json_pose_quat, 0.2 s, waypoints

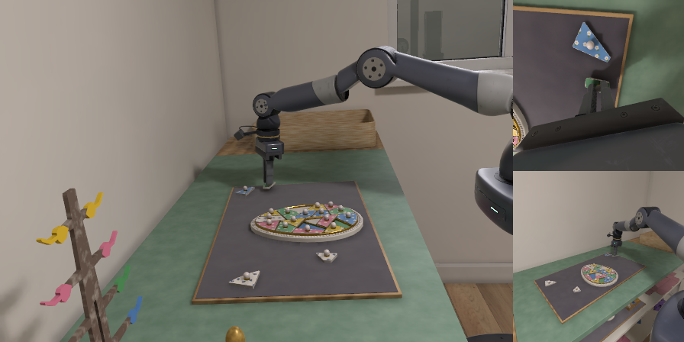R 692 -278 42, 7 3 -100, 36 -93 0, 11. Base. Camera 582 1128 484, 10 -95 -28, -99 -8 -8
{"arm": {"position": [0.692, -0.278, 0.042], "rotation": [0.007, -0.983, -0.182, -0.035], "gripper": 0.011}, "base": [0.000, 0.000, 0.000]}

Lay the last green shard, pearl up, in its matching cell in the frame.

{"arm": {"position": [0.678, -0.253, 0.063], "rotation": [0.008, -0.976, -0.217, -0.035], "gripper": 0.000}}
